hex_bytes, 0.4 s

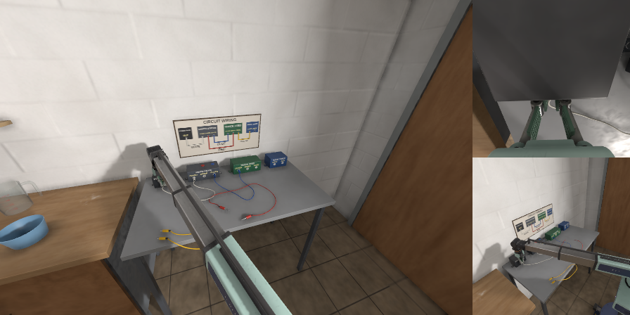R -466 636 802, -1 100 2, 96 0 29, 10. Base. Camera 1519, 0 49 87, 100 0 0

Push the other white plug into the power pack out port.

8047FE7F7800800800B658048007FF
